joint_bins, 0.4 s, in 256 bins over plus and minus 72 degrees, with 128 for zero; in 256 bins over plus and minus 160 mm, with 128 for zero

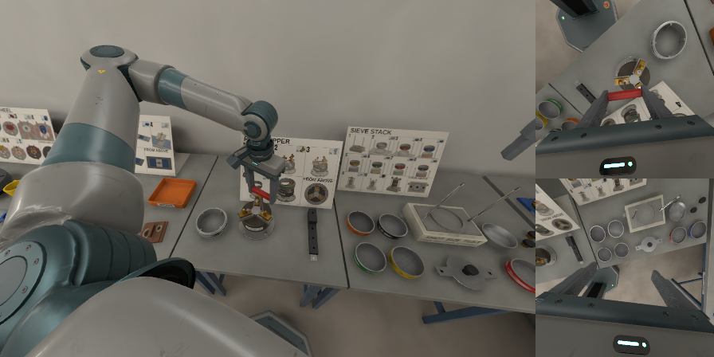R joints 129 45 -108 94 -62 98 -133, 583 -295 474, 0 0 -100, 0 -100 0, 128. L joints 108 52 -110 136 94 -78 -104, 436 238 224, 0 0 -100, 9 100 0, 74. Torso joints 775. Base. Camera 126 40 681, 60 34 -72, 49 -87 0

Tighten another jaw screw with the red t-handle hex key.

128 128 128 128 128 128 128 255 132 129 127 128 130 128 182 127 129 128 128 128
